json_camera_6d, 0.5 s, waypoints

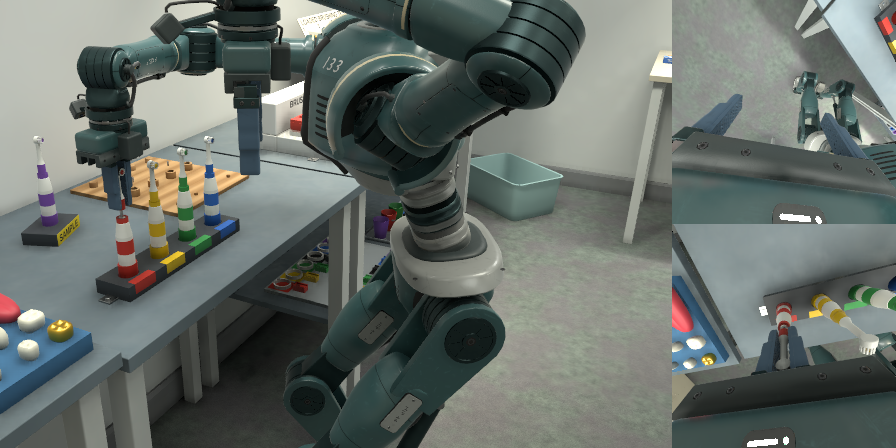R -344 -39 1126, -2 91 41, 44 -36 82, 13. L -95 -88 800, -1 92 40, -8 -40 91, 110. Base. Camera 1381, 1 -92 -40
{"right": {"position": [-0.344, -0.039, 1.126], "rotation": [-0.898, -0.191, 0.396, 0.440, -0.358, 0.824], "gripper": 0.013}, "left": {"position": [-0.095, -0.088, 0.800], "rotation": [-0.997, 0.018, -0.074, -0.075, -0.403, 0.912], "gripper": 0.110}, "base": [0.000, 0.000, 0.000]}

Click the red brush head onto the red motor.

{"right": {"position": [-0.344, -0.021, 1.134], "rotation": [-0.896, -0.192, 0.400, 0.444, -0.358, 0.822], "gripper": 0.000}, "left": {"position": [-0.095, -0.088, 0.800], "rotation": [-0.997, 0.019, -0.074, -0.076, -0.403, 0.912], "gripper": 0.110}, "base": [0.000, 0.000, 0.000]}
